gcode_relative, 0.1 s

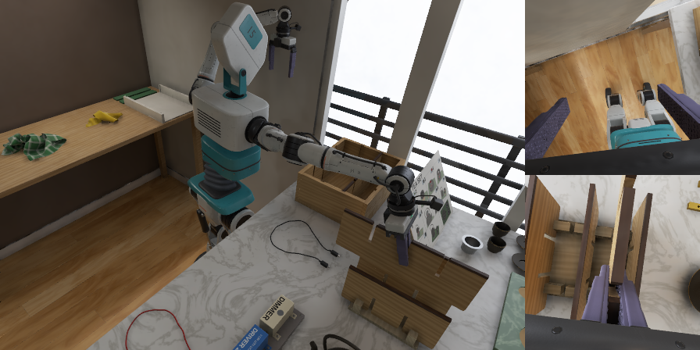R 13 -874 237, 7 -31 -95, -98 -21 0, 10. L 429 96 434, 0 0 -100, 0 -100 0, 128. Base. Camera -735 -1066 982, 55 60 -59, 75 -66 4

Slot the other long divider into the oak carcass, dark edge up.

T1 G91 G1 X-1.8 Y6.9 Z22.6 A0.0 B0.0 C0.0 S0.0
